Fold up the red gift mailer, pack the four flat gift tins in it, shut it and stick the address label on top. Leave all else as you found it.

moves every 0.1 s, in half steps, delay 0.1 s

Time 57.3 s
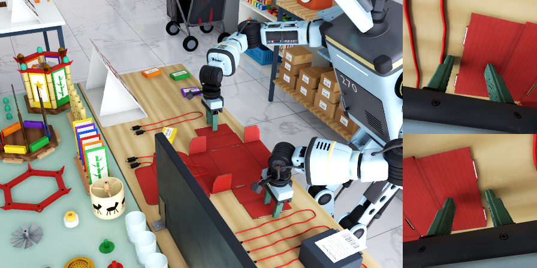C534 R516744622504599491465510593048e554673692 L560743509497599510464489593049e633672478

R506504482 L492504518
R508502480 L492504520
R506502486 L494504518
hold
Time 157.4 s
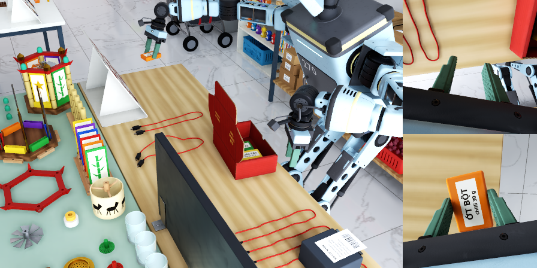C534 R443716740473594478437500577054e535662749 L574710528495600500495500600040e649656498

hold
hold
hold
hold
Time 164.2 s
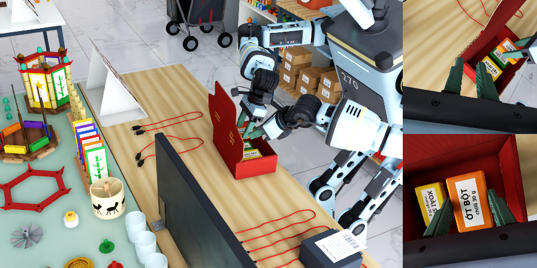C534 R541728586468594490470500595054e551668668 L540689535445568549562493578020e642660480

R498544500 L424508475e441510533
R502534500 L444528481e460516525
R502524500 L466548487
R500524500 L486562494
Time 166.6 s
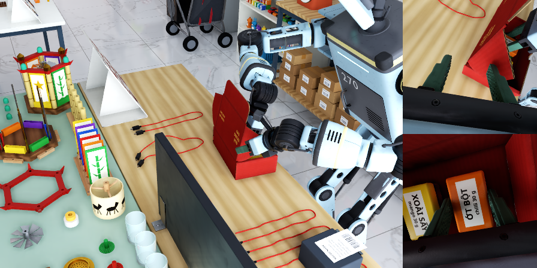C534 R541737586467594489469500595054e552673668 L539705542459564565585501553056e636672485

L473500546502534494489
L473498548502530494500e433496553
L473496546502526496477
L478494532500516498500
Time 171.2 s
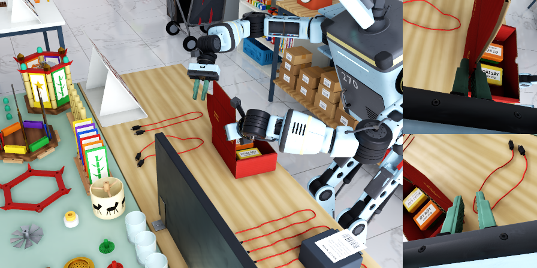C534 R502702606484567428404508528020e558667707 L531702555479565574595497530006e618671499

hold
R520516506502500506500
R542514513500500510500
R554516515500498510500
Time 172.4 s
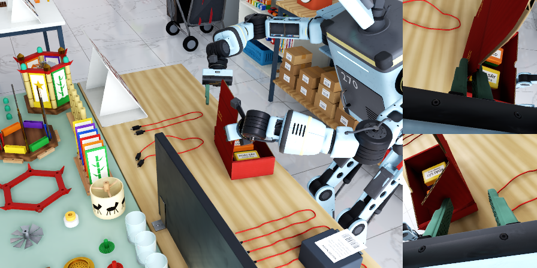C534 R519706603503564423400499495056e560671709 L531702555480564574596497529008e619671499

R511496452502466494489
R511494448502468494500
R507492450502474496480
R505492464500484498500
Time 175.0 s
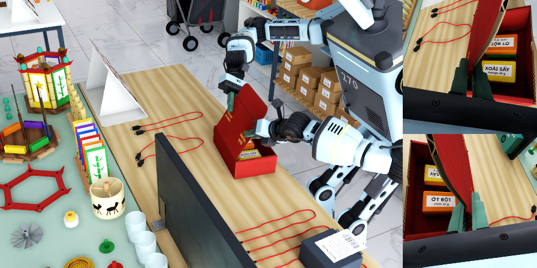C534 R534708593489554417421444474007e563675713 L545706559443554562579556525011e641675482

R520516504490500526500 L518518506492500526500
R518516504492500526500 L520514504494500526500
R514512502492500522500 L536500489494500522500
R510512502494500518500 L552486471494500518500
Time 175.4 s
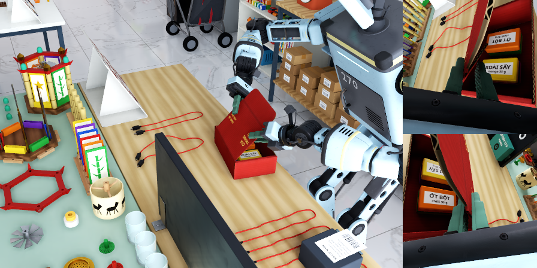C534 R538711594480546413433429478007e566679717 L550709559433546559567571521018e648678479

R508510502494500516500 L559480461496500516500
R510510504494500516500 L557480465498498512503
R512514504494500520500 L534478477502488502500
R512516504494500522500 L510472488510476490504
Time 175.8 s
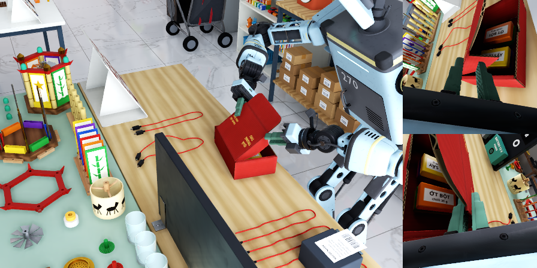C534 R540713594474539412443420481007e570685719 L561704552428541556561576523021e662677475

R506512502494500514500 L498470494514470486500
L498470494514470484504
L500472496514470484500
L498474500514470486505
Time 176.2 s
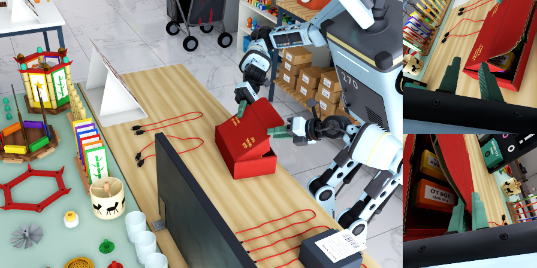C534 R541715595472535411448416483007e572689719 L561698550421544543561566544029e662680476

L500476506514468486500
L502476510514468484506e464504511
L502480516514470484500e454502515
L502482522514470484506
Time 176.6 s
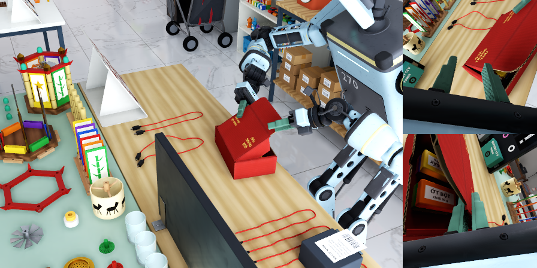C534 R541715595472535411448416483007e572689719 L561693552418550529555554564040e655682478

L504486528514470484500
L502486530512470486506
L503488532514468486500
L503488532514468484507
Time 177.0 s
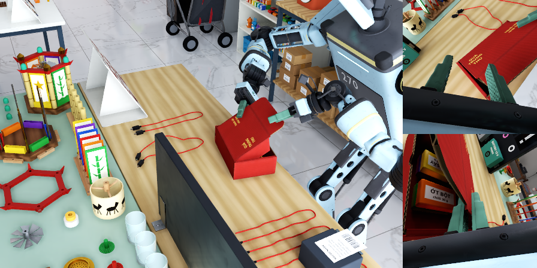C534 R541715595472535411448416483007e572689719 L562690559419556516544540581052e640684485

L501490532514470484500
L501492532514470484506
L499494534512470484500
L497498536512470484507
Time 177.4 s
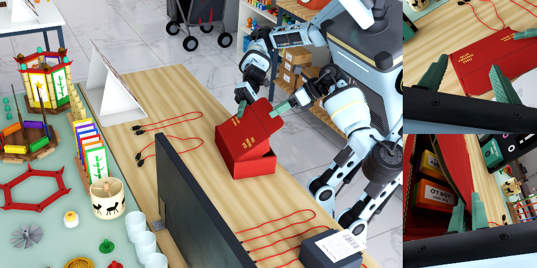C534 R541715595472535411448416483007e572689719 L563687566424565504528527592065e625684496

L493502538514470484500e441492559
L491504540514470484508e445480555
L491506542512470486500e449470553
L489506542512468486507e453468551
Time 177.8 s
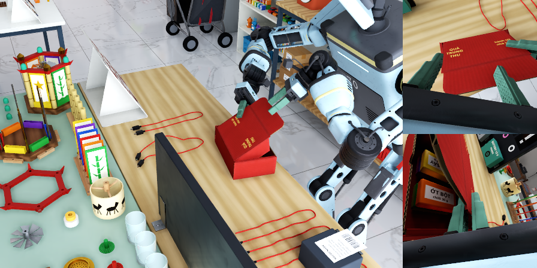C534 R541715595472535411448416483007e572689719 L561688575432573494508515598080e613680508

R500500502 L489506542514470484500e459468551
L491508544514470484507e465472547
L491506542514470486500e469470550
L491508542514470486506e473470548
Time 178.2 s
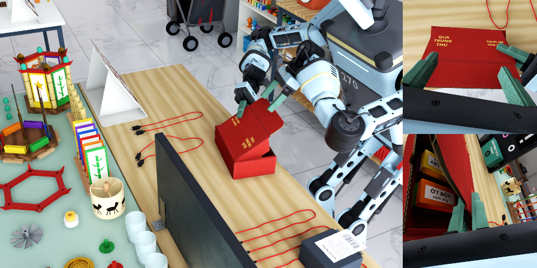C534 R541715595472535411448416483007e572689719 L559690584443581487486506599094e605673520

L491522540512474486500e479480540
L493532534510478488500e485488532
L498524520506486494500e492494516
hold
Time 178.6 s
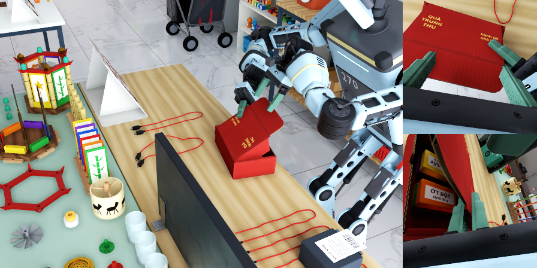C534 R541715595472535411448416483007e572689719 L558695591452586484469501595100e601670527

hold
hold
hold
hold
L508516504e502496494
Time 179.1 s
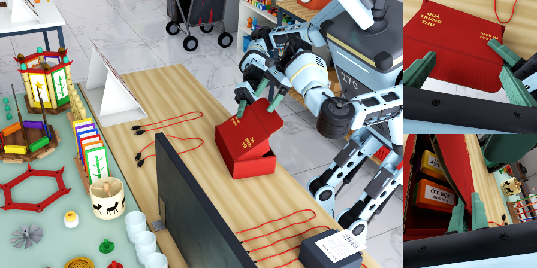C534 R541715595472535411448416483007e572689719 L558695591452586484469500595100e601670527

L516532506e502492490
Re498494500 L518538506e502488488
L516540506e502488490
L512542504502500498500e502486492
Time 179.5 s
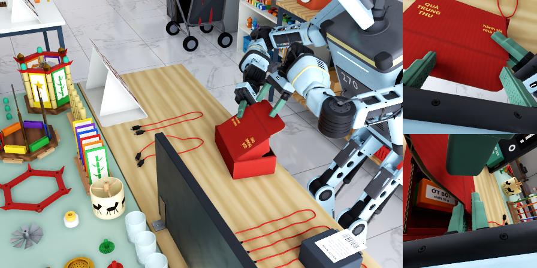C534 R541715595472535411448416483007e572688719 L561702592451586484470501595100e602667525

L510548502e502492492
L506548500e502502496
L506550500
L498550498
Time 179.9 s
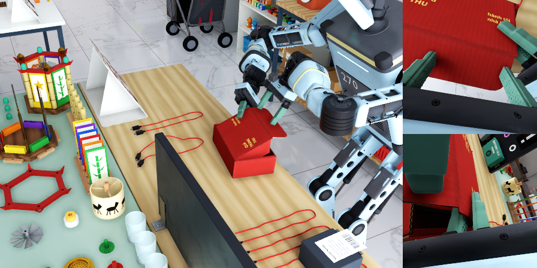C534 R541715595472535411449416483009e572688719 L562711592452586485469499595100e602667524

L488546496
L476536490
L468530485
R504498500498500502500 L468524485496500498500
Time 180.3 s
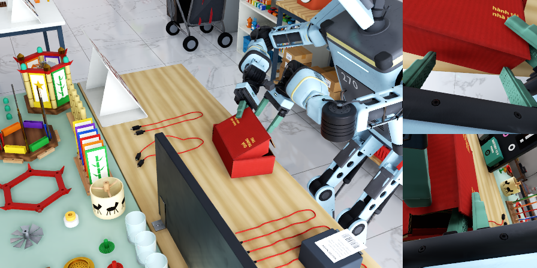C534 R540714595471535411449415484007e571688719 L558718591452587486470499595100e603671523

R510508502498500504500 L472516488
R510510502
L486500492
L488500492
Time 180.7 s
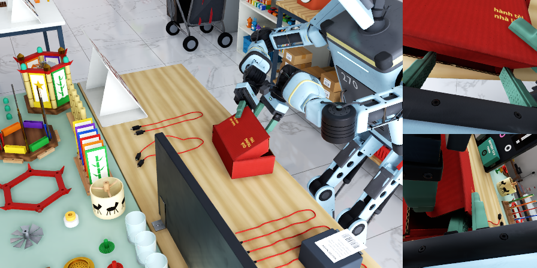C534 R539715595469533411452414485007e572690719 L556720591453587487472500596100e603672523

hold
hold
R516508502498496502500 L490502492
R516512502496496506500 L492506494
R516514502496498508500 L492508494
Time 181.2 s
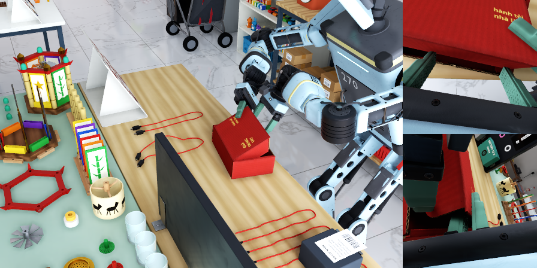C534 R540715595469532410454412485007e574692720 L556720590453587487472500596100e603672523

R516514502496498508500 L494506494
R516514502496498508500 L494506494
R516514502498498508500 L494506494
R516514502498498508500 L494506496
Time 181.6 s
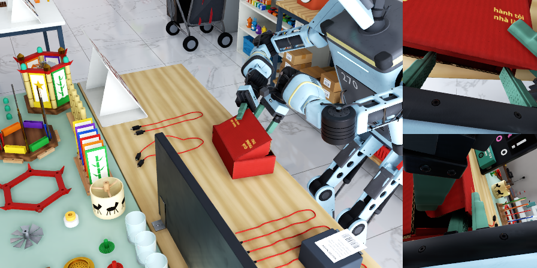C534 R541717595466526410461409488007e577697720 L557722591453587486472500596100e603673523

R516514502496498508500 L496504496
R516516502496498508500 L496504496
R514516504498498506500 L496504496
R512512504498498502500 L494502496
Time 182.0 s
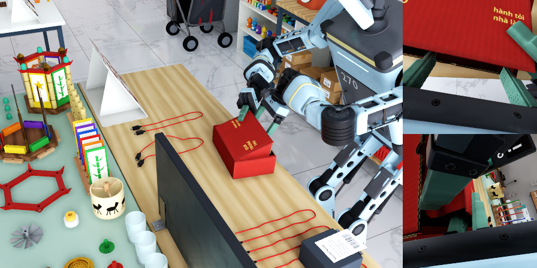C534 R542719595464522409469406490007e580702720 L557724591453587486472500596100e603674523

hold
hold
L514472502500496502494e496482502
L532446507500496502475
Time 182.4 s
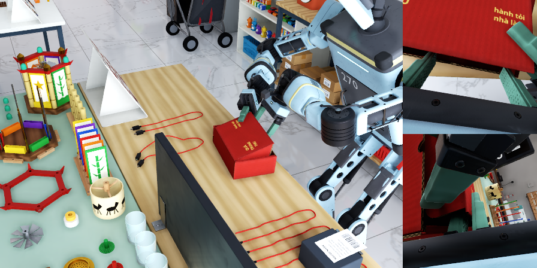C534 R542719595464521409470405490007e581702720 L558724591453587486471500596100e603673523

L514436498
L480446480500498502481
R500504500 L451468457
L443494449500498500496
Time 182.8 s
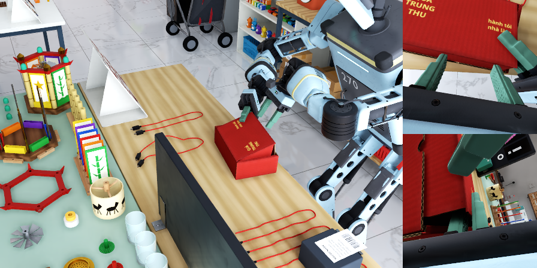C534 R543720596465521409469405490007e581702720 L558711588452586485470500595065e604667520

L457514457
R500502500500500500511 L474524472e508504486
L488518486
hold
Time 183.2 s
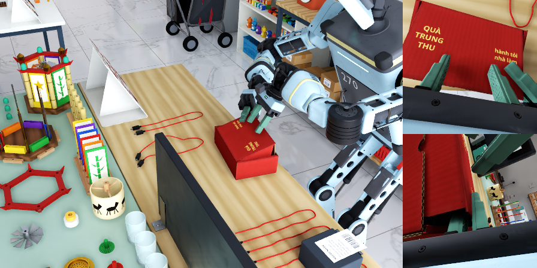C534 R543720596465522409469405489018e581702720 L550714580452587485469500595060e606668517

hold
R502498504
R512494528
R521488554
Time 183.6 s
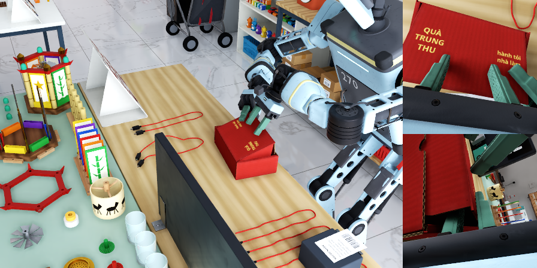C534 R543720597465521409469405490019e583701723 L549715580452586485469500595060e606668517

R525484566
R525484564 L500504500
R515490538 L504520502
L508536502
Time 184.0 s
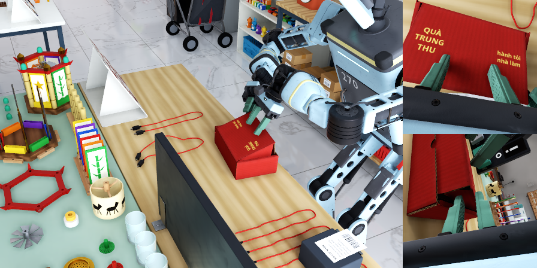C534 R549717610465521409469405490018e590694734 L550715580452586485469500595060e606669517

R500500500 L508544502
L506544502
L504536502500500500500
L502526500
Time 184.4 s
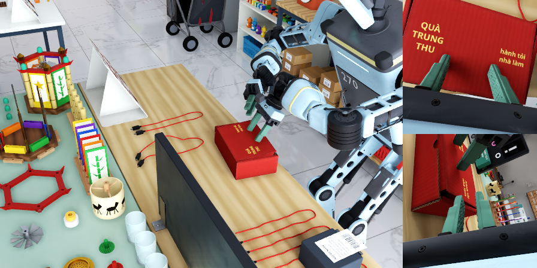C534 R549717610465521409469405490018e590694734 L551724581452586485469500595061e606674517

L502514500
hold
hold
hold
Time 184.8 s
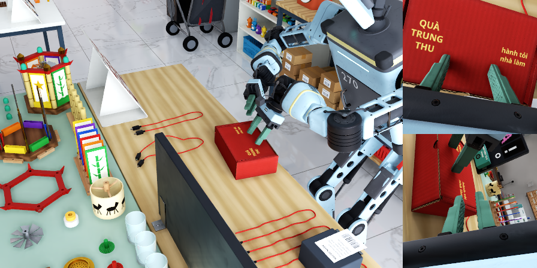C534 R549717610465521409469405490018e590694734 L551725581452586484470500595060e606675517

R482498500510504490500 L502466498e496476496
R468494501520506480500e452448491 L504428490498504498500e498452488
R462490503524508476500e450440487 L509422460490512498500
R466494503526510476503 L521450432482518498500
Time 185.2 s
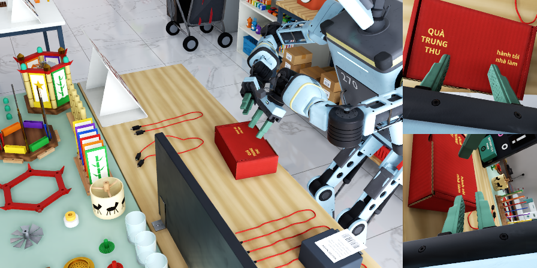C534 R543716611465536414458411481018e582686732 L552714577452586484474504596060e607667514

R466494503528510476500 L527476414478522498500
R468494503526508476500 L529490408476526498496
R468494503526508476500 L527496406476526496500e553474433
R468494501526508474500 L529496408474526496500e557474435
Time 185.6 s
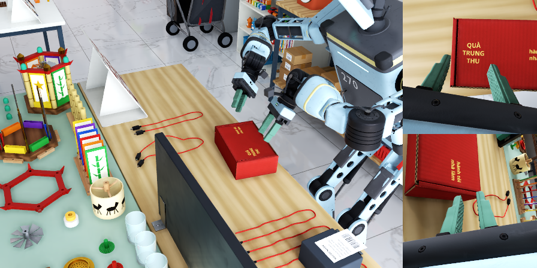C534 R536715612467558426442426467021e574678727 L558711558450584478492521597056e617661499

R466496499526508474500 L529496408474526498500e561478441
R466500499526510476503 L529498408476526498500e569482441
R466504497526510476500 L527496406476526498500e577484441
R464508495526510476504 L529496408474526496495e577486449
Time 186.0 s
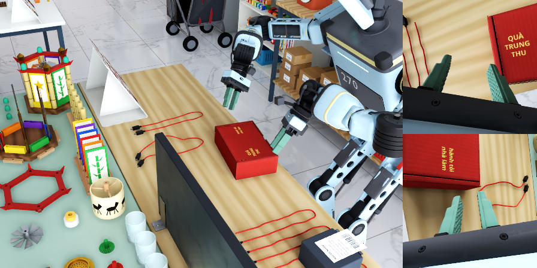C534 R528715611475577441427445459024e566676717 L565710538446580473512539591056e632657486

R462512489524508476500 L529496408474526496500e583488451
R460518487524508476500 L527496408474526498500e587492457
R458528481526510476500 L529498408474526498500e595496459
R456532475526510478500 L527494408476526498500e597496468
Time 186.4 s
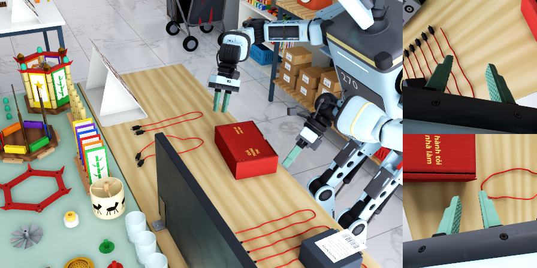C534 R520718609487590458417467455028e558674702 L571709518442575469529555578051e651655476

R456544473526510476500 L529498408476526496500e594500475
R454542473526508478500 L529496410474524498496e596502480
R456538473524508480500 L527496416476524498500
R460532475522508480500 L525496422478522498500
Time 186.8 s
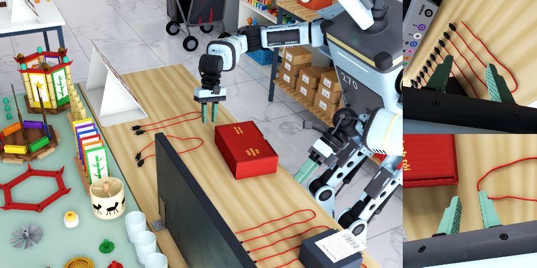C534 R510728603502597477410491456028e552674680 L577708499438571467544567560047e672656471

R472524484516506486500 L525496420478522498500
L527498414476524496500
R496502502502502500500 L529496410474526498500
L529494412474526498500
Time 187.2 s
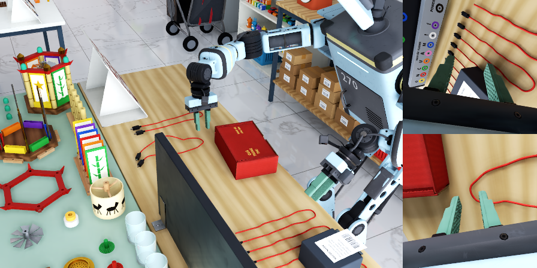C534 R507731600508598484409500458028e552674669 L582707481433566467554574539047e691659472

L521498434482520498500
L508500470
L502500494498502500500
hold
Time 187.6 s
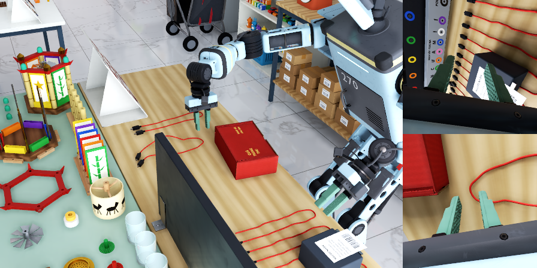C534 R507731600507598484409500459028e552674669 L585707472430564468558577527047e698660473

hold
hold
hold
R502502498
hold
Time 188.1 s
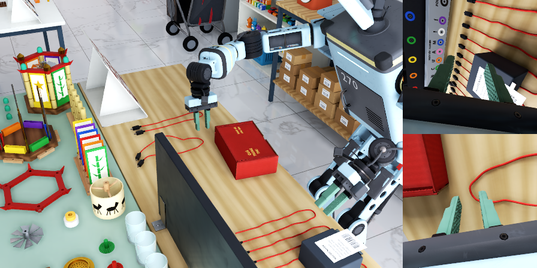C534 R507731600507598484409500459028e552674669 L585707472430564468558577528047e698660473

hold
R500504500500500500495
R500526502
R502548504
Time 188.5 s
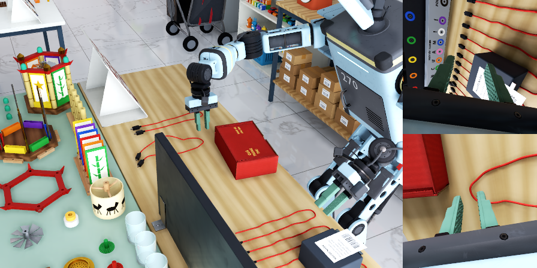C534 R507733600507598484409500459023e552675669 L585707472430564468558577528047e698660473

R502554504
R500544502
R500536500e504510494
R500528500
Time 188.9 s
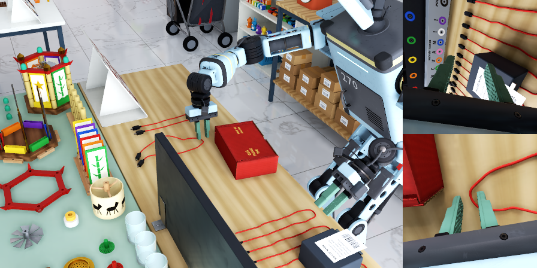C534 R507743601507598484409500459023e553679668 L585707472430564468558577528047e698660473

R500516500
hold
hold
R500502500500500500477
hold
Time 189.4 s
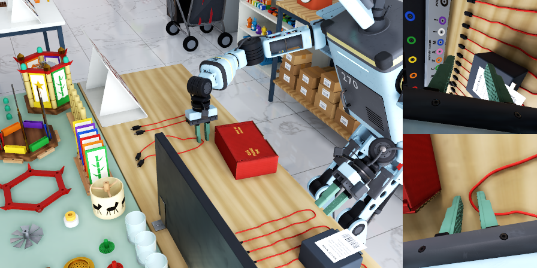C534 R507745601507598484409500459023e553680668 L585707472430564468558577528047e698660473

hold
hold
hold
hold
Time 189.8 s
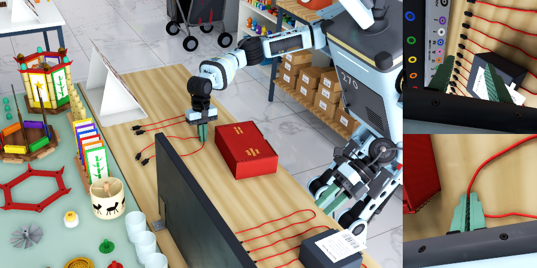C534 R507745601507598484409500459003e553680668 L585707472430564468558577528047e698660473

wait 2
R500480494500502500500
R502462484500504500500
R505462462496506502500
R511478442492510502500
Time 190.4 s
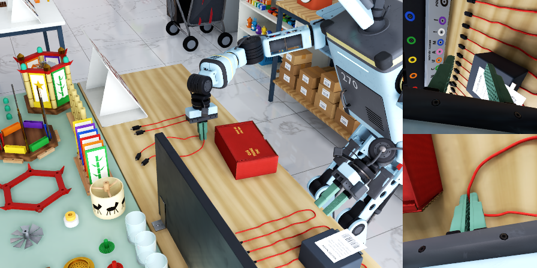C534 R507740598507598484408500461003e553678666 L585707472430564468558577528047e698660473

R511486430490512502500
R511492426490512502500
R513496424490510502500
R511498424490510502500e511498454
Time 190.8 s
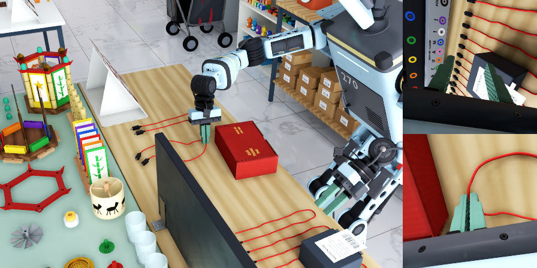C534 R510737583504597476405496469003e554678657 L585707472430564468558577528047e698660473

R507500426488510502500e511496450
R503502424488510504500
R501506424488510504500
R499508428490508504500
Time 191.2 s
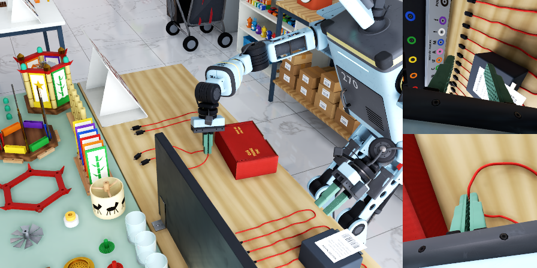C534 R511737567500595468403492476003e557678645 L585707472430564468558577528047e698659473

R497516444492506502500
R499522466496504502500
R498516486 L500500502
R498506496
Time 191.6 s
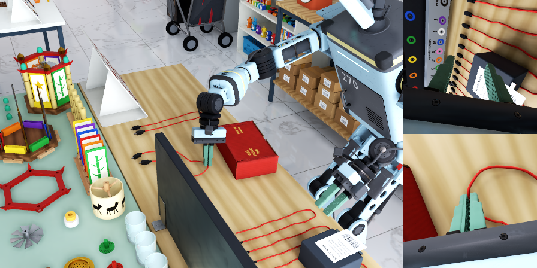C534 R511741556497593464402490481003e562679634 L585707472430564468558577528047e698659473

hold
hold
R494502504
R486502508
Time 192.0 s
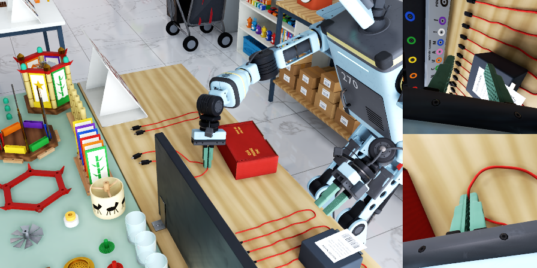C534 R510742557497593464402490481003e562679634 L585707472430564468558577528047e698659473

R482502508
R484502506500500500513
R490502504
hold
